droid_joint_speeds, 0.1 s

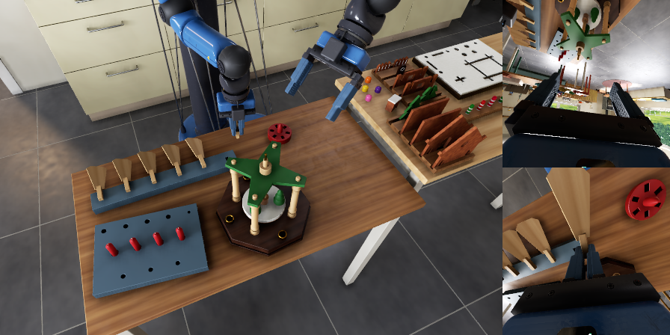R joints 16 -9 108 -1 -100 23, 365 -298 833, -1 -1 -100, 62 78 -1, 11. L joints -35 57 39 38 -74 -63, 592 -310 1075, -6 -69 -72, 100 -9 0, 94. Torso joints 743. Base. Camera 836 -761 1512, -41 45 -79, 75 66 -1

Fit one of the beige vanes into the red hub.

[-0.71, -0.01, 0.03, 0.07, -0.07, 1.83, 1.00, 0.00, 0.01, -0.03, 0.00, 0.01, -0.01, 0.00, 0.000, 0.000, 0.000, 0.00]
